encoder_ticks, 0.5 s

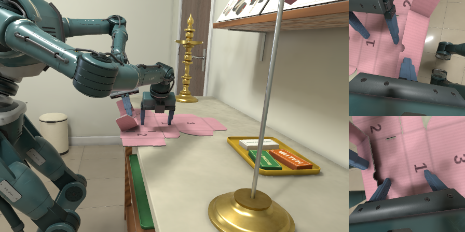R joints 65 34 -78 91 86 -67 -39, 480 -61 818, 0 45 -89, 100 0 0, 89. L joints 99 25 -122 119 61 -40 15, 384 -3 833, 23 -40 -89, -97 1 -25, 0. Torso joints 351. Base. Camera 338 -1023 1096, 21 94 -25, 98 -20 6
2790,2440,1165,3084,3028,1287,1607,89,3178,2330,658,3403,2740,1594,2218,0,351,0,0,2048

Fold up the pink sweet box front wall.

2782,2436,1158,3078,3022,1289,1604,46,3276,2537,687,3555,2851,1632,2176,47,350,0,0,2048
